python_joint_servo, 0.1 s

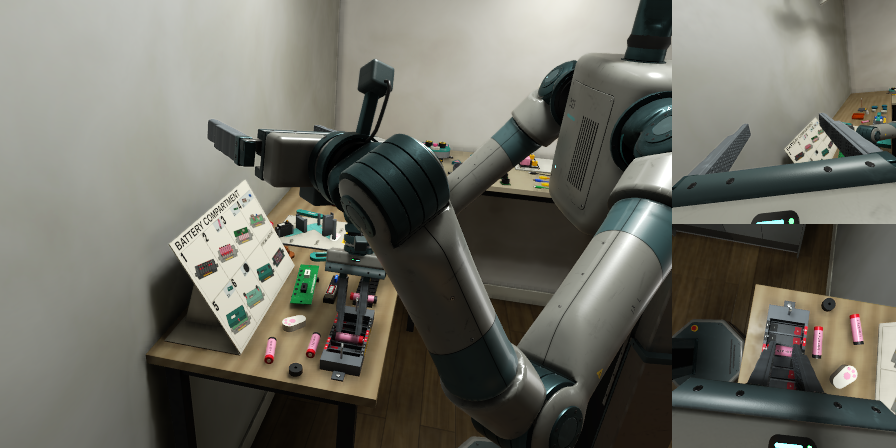R joints 35 10 -51 100 -136 93 -23, 534 63 902, 5 36 -93, 99 -13 0, 30. L joints 40 36 19 103 -83 84 -35, 641 349 1398, 56 -83 -7, -83 -55 -13, 128. Torso joints 865. Camera 519 934 1556, 6 -90 -42, -100 -8 4
right.servo_j([0.606, 0.182, -0.886, 1.743, -2.374, 1.619, -0.404])
right.gripper.move(0.030)
left.servo_j([0.700, 0.622, 0.331, 1.801, -1.443, 1.473, -0.610])
left.gripper.move(0.128)
torso.move(0.865)

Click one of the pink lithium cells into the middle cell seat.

right.servo_j([0.711, 0.123, -1.005, 1.668, -2.401, 1.758, -0.310])
left.servo_j([0.701, 0.622, 0.330, 1.802, -1.443, 1.473, -0.609])
